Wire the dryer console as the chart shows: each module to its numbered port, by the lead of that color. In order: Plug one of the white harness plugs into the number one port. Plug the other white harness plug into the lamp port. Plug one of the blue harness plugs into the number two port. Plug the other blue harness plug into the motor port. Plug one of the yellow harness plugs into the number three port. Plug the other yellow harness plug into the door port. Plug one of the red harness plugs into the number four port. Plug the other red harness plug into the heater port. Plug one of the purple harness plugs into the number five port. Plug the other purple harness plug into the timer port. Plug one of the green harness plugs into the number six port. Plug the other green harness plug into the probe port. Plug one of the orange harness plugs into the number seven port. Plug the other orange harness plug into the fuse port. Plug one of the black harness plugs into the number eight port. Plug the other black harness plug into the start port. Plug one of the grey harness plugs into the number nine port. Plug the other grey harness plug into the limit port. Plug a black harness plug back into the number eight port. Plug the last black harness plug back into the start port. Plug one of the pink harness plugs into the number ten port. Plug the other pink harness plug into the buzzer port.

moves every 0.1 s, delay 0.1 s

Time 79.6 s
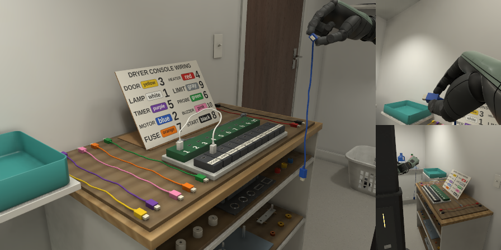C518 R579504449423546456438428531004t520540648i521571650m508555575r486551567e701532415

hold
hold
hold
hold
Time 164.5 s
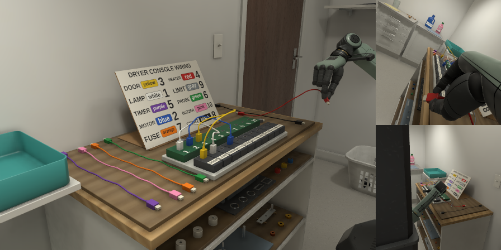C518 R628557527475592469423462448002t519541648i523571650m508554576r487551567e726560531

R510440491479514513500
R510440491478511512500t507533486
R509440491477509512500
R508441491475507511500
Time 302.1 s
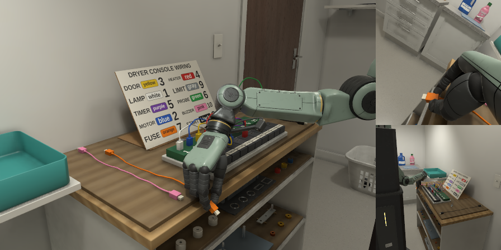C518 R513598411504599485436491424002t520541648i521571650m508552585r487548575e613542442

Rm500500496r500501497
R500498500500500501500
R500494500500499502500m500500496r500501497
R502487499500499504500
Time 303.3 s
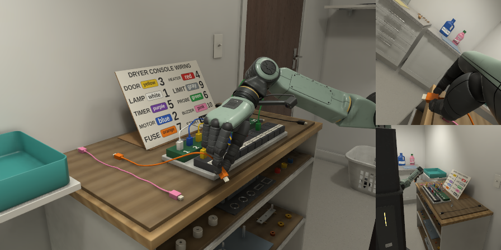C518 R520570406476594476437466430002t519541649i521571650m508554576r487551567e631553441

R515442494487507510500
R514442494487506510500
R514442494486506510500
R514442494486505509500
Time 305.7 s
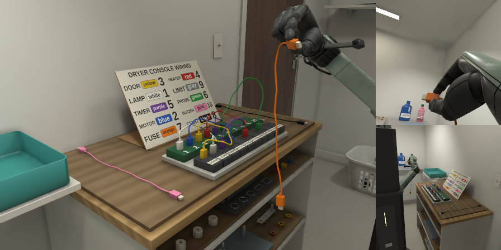C518 R554506413453533418452413493002t519541649i521571650m508554576r487551567e661561443

B467500496
R504498505 B458500495
B456500494
B461500494
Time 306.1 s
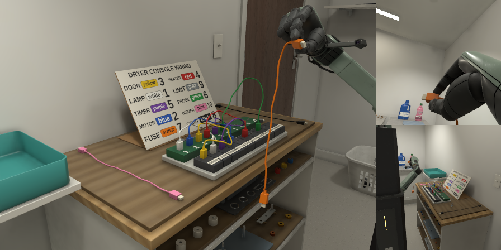C518 R561506424452533419451413493002t519541649i521571650m508554576r487551567e669561453

B471500496
R497502496500500500500 B486500498
R498501497
hold
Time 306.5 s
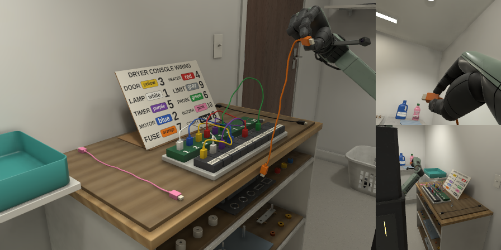C518 R569506436451533419452413494002t519541649i521571650m508554576r487551567e677561463

hold
hold
hold
hold
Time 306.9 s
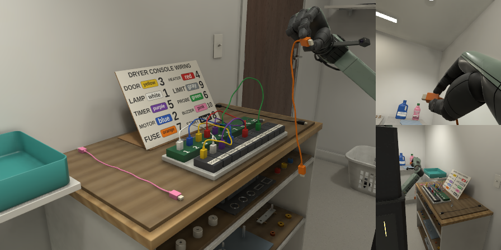C518 R569506435451533419452413494002t519541649i521571650m508554576r487551567e677561463

hold
hold
hold
hold
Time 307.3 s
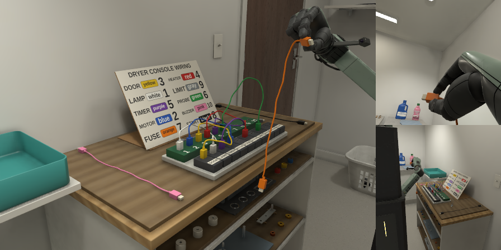C518 R569506435451533419452413494002t519541649i521571650m508554576r487551567e677561463

hold
R502503504500503498500
R504507510500506495500
R508511519500511491500
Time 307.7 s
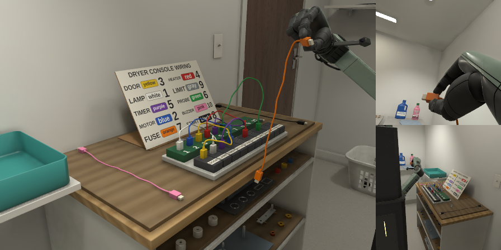C518 R569507436450533420450413495002t519541649i521571650m508554576r487551567e678561463

R511516526499516487500
R514521533497520484500
R515525537496523482500
R513526539497524483500
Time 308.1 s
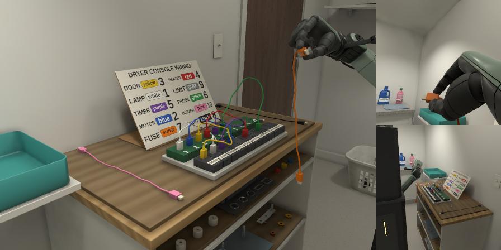C518 R573514448440542432435424510002t519541649i521571650m508554576r487551567e690562458

R508526539499523485500
R499525539505520489500
R489523540513515493500
R478520540521509496500
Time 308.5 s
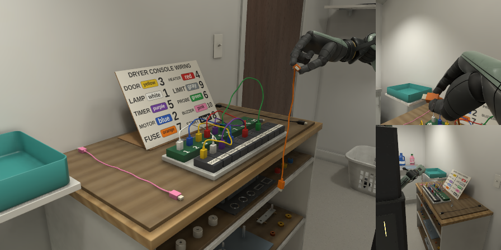C518 R576526466431555453428439533002t519541649i521571650m508554576r487551567e701561453

R470519539527504497500
R465519539531501497500
R464519539531500496500
R465519538531499495500
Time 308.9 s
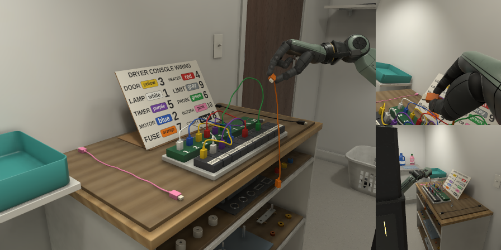C518 R564535485432571483427433515002t519541649i521571650m508554576r487551567e689562459

R467520535531497494500t505533486
R471522528531495493500
R476523521531493493500
R483524513530491494500
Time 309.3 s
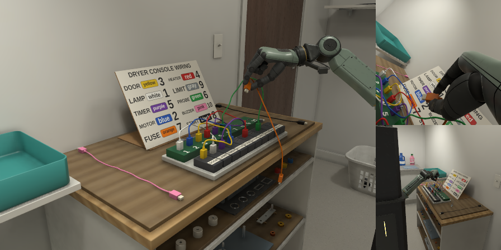C518 R550545501438577514422441482002t520541649i521571650m508554576r487551567e674560467

R488525508529489495500
R491526505528488495500
R492527505527487494500
R492527505523488494500
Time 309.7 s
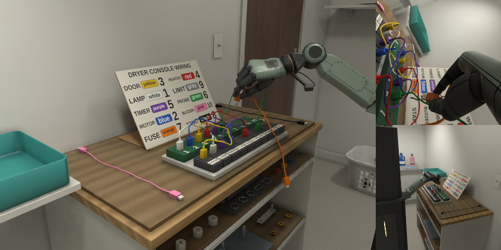C518 R544556507440570538424464447002t520541648i521571650m508554576r487551567e669560469

R492527505518490494500
R493526504511493495500t504534486i507466484
R495524504506496495500
R497519503502498495500
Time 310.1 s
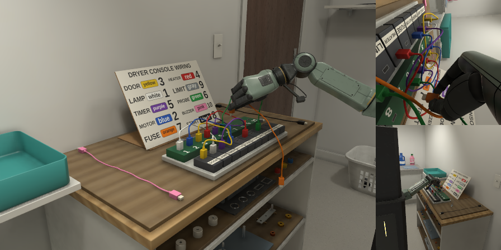C518 R540568510439563548431487429002t520541648i521571650m508554576r487551567e667559470

R498515502499500496500
R499510501
R499505500499500499500
R500501500
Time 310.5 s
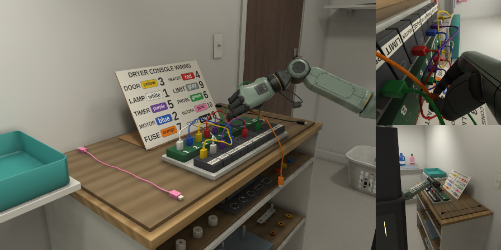C518 R539575511442566548431492428002t520541649i521571650m508554576r487551567e665558471

hold
hold
hold
hold
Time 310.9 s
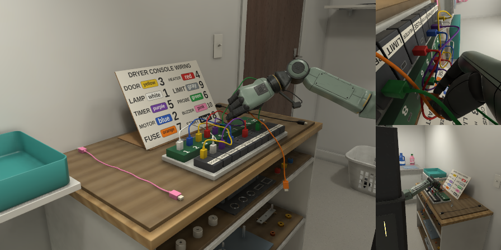C518 R539575511442567547431492428002t520541649i521571650m508554576r487551567e665558471

hold
hold
hold
hold
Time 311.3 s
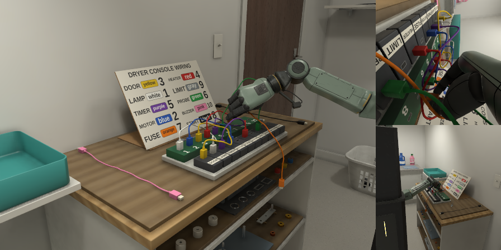C518 R539575511442567547431492428002t520541649i521571650m508554576r487551567e665558471

hold
hold
hold
hold
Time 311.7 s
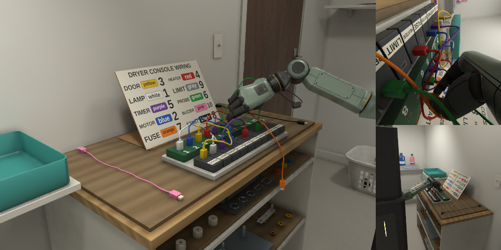C518 R539575511442567547431492428002t520541649i521571650m508554576r487551567e665558471

hold
hold
hold
hold
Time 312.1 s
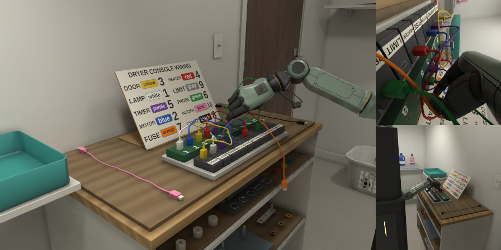C518 R539575511442567547431492428002t520541649i521571650m508554576r487551567e665558471

hold
hold
hold
hold
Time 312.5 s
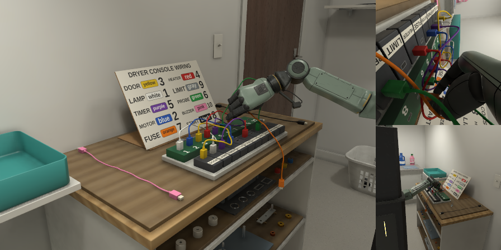C518 R539575511442567547431492428002t520541649i521571650m508554576r487551567e665558471

hold
hold
hold
hold
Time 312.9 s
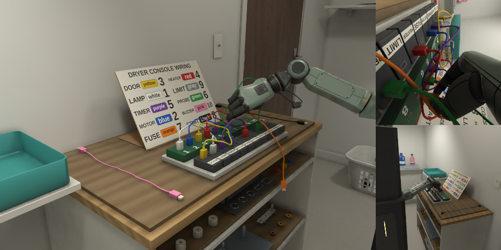C518 R539575511442567547431492428002t520541649i521571650m508554576r487551567e665558471

hold
hold
hold
R500500500500498496500
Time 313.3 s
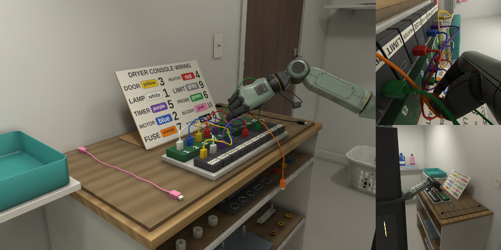C518 R539575511442567547431492428002t520541649i521571650m508554576r487551567e665558471

R499499500501496490500
R497497500501495484500
R497498499501494479500
R497497500500495480500
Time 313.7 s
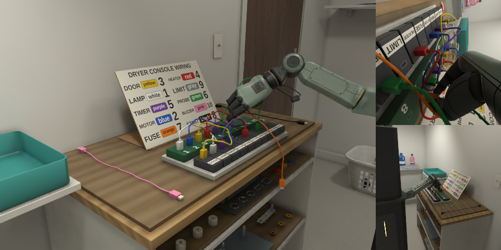C518 R539575511449573545435502424002t520541649i521571650m508554576r487551567e658556474

R498497500500497485500
R500498500500499491500
hold
hold
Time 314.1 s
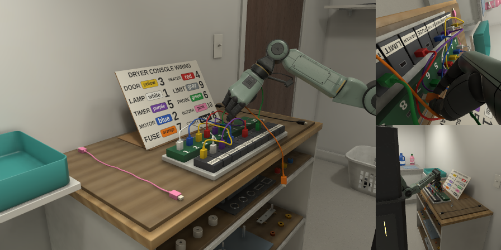C518 R539575511465583544441517421002t520541649i521571650m508554576r487551567e646551478

R500500500
hold
hold
hold
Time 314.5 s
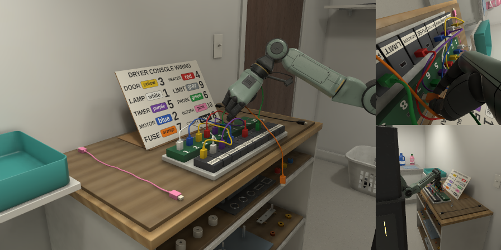C518 R539575511465583544441517421002t520541649i521571650m508554576r487551567e646551479

hold
hold
hold
hold
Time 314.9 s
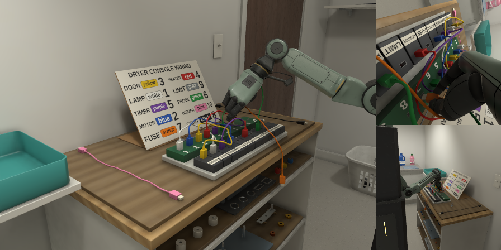C518 R539575511465583544441517421002t520541649i521571650m508554576r487551567e646551479

hold
hold
hold
hold
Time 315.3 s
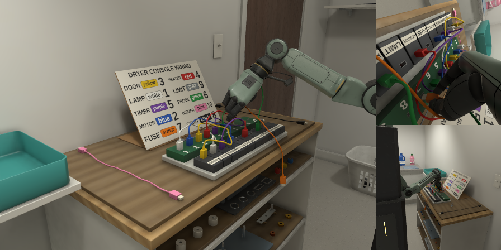C518 R539575511465583544441517421002t520541649i521571650m508554576r487551567e646551479

hold
hold
hold
hold
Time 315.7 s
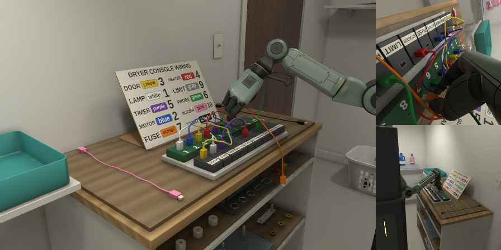C518 R539575511465583544441517421002t520541649i521571650m508554576r487551567e646551479

hold
hold
hold
hold
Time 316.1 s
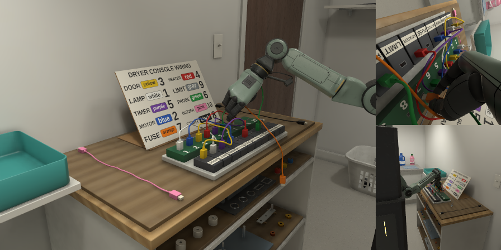C518 R539575511465583544441517421002t520541649i521571650m508554576r487551567e646551479

hold
hold
hold
R500500499500501506500
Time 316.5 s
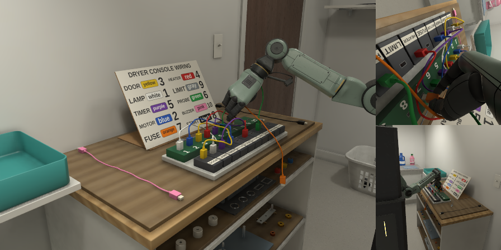C518 R539575511465583544441517421002t520541649i521571650m508554576r487551567e646551479

R499501499499503511500
R499501500499504512500
R499501500500503511500
R499501500500502507500
